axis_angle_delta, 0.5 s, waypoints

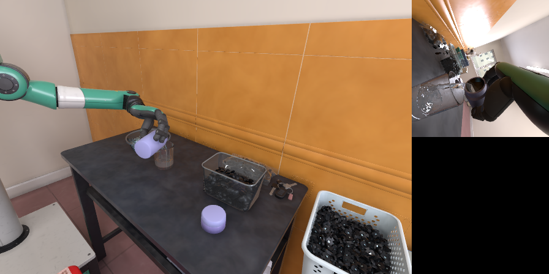R 450 428 136, 59 -54 -60, 80 28 54, 57, tips 22 18 153, 30 95 154, 6 95 155. Camera 980 58 428, -57 72 -40, 77 63 3

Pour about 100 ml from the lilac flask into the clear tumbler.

position: 0.2 -0.2 -0.4; rotation: 0.85 0.53 0.09 12.7; gripper: 4.2; thumb: 0.0 3.2 -0.7; index: 0.0 -2.0 -0.4; middle: 0.0 -1.1 -0.2
